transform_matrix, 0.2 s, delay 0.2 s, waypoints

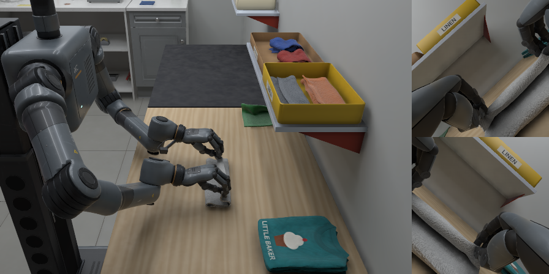R 539 -153 48, 61 -1 -79, 79 7 61, 0, tips 18 44 120, 25 61 125, 6 61 125, -13 53 121. L 532 37 51, 60 -1 -80, -79 14 -60, 0, tips 16 -50 120, 24 -54 124, 6 -56 125, -13 -49 121. Base. Camera 476 -1061 782, 1 86 -51, 100 -1 0
right matrix: -0.049 0.790 0.611 0.539 0.997 0.072 -0.013 -0.153 -0.054 0.609 -0.791 0.048; gripper: 0.000; thumb: 0.018 0.044 0.120; index: 0.025 0.061 0.125; middle: 0.006 0.061 0.125; ring: -0.013 0.053 0.121
left matrix: -0.116 -0.789 0.604 0.532 -0.990 0.141 -0.006 0.037 -0.080 -0.599 -0.797 0.051; gripper: 0.000; thumb: 0.016 -0.050 0.120; index: 0.024 -0.054 0.124; middle: 0.006 -0.056 0.125; ring: -0.013 -0.049 0.121
base: 0.000 0.000 0.000

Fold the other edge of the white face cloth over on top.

right matrix: -0.056 0.764 0.643 0.529 0.997 0.079 -0.007 -0.153 -0.057 0.641 -0.766 0.039; thumb: 0.022 0.071 0.105; index: 0.023 0.037 0.115; middle: 0.006 0.047 0.119; ring: -0.013 0.054 0.121
left matrix: -0.113 -0.765 0.634 0.520 -0.991 0.137 -0.011 0.036 -0.078 -0.629 -0.773 0.043; thumb: 0.022 -0.075 0.105; index: 0.022 -0.035 0.115; middle: 0.006 -0.044 0.119
base: 0.000 0.000 -0.001
